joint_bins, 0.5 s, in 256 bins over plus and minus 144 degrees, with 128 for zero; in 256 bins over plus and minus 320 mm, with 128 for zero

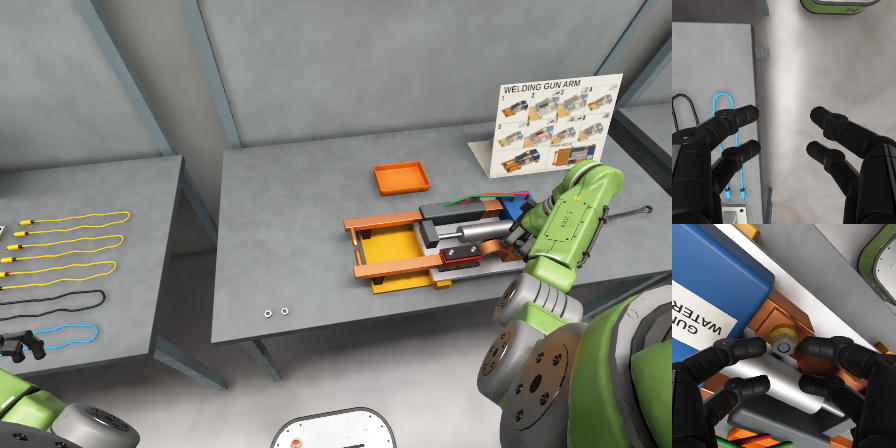R joints 45 27 18 59 144 129 -39, 483 -542 99, 13 11 -99, -65 76 0, 26, tips 19 -21 131, 18 21 130, -18 20 130, -18 -20 130. L joints 57 -19 80 53 62 -150 5, 303 534 184, 0 0 -100, -100 0 0, 45, tips 18 31 147, 18 -30 147, -18 -30 147, -18 30 147. Torso joints 802. Base. Head -9 54. Camera 105 -12 807, 57 -9 -81, -15 -99 0

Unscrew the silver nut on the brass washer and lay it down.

126 126 125 136 126 121 187 52 128 128 128 128 128 128 128 128 128 128 128 128 128 128 128 128 128 128 128 92 128 128 128 128 128 128 128 128 128 128 128 128 128 128 128 128 128 128
